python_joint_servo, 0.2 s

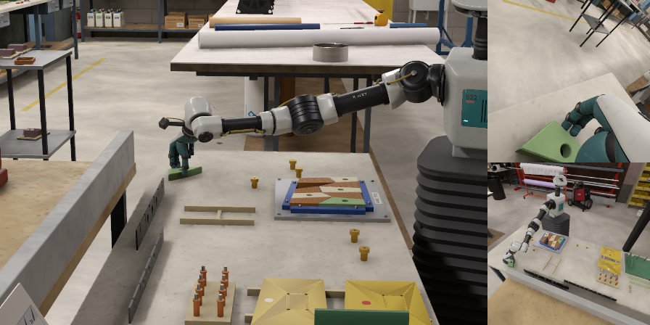R joints 43 65 32 12 -83 82, 241 -853 805, 0 1 -100, -64 -77 0, 43, tips 15 16 125, 24 75 126, 6 75 125, -10 40 66, -22 39 59. Torso joints 210. Base. Camera 2332 203 1473, -89 -36 -27, -38 93 1
arm.servo_j([0.748, 1.129, 0.558, 0.218, -1.452, 1.429])
arm.gripper.move(0.043)
arm.move_thumb(0.015, 0.016, 0.125)
arm.move_index(0.024, 0.075, 0.126)
arm.move_middle(0.006, 0.075, 0.125)
arm.move_ring(-0.010, 0.040, 0.066)
arm.move_little(-0.022, 0.039, 0.059)
torso.move(0.210)
base.move(0.000, 0.000, 0.000)

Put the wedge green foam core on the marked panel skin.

arm.servo_j([0.751, 1.128, 0.555, 0.215, -1.450, 1.428])
arm.gripper.move(0.035)
arm.move_thumb(0.015, 0.021, 0.125)
arm.move_index(0.024, 0.069, 0.126)
arm.move_middle(0.006, 0.070, 0.125)
arm.move_little(-0.021, 0.039, 0.059)
